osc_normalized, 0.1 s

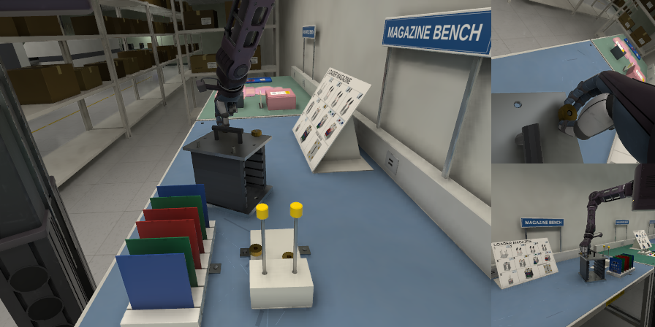R 380 2 182, 0 0 -100, 20 98 0, 20, tips 13 23 105, 20 56 105, 5 55 105, -8 34 48, -18 34 44. Base. Camera 78 -677 415, 43 80 -43, 87 -49 -6

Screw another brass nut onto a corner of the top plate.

[0.000, 0.000, 0.000, -0.003, -0.002, -0.239, 0.88, 0.000, 0.000, 0.000, 0.000, 0.000, 0.000, 0.000, 0.000, 0.000, 0.000, 0.000, 0.000, 0.000, 0.000, 0.000, 0.000, 0.000, 0.000]
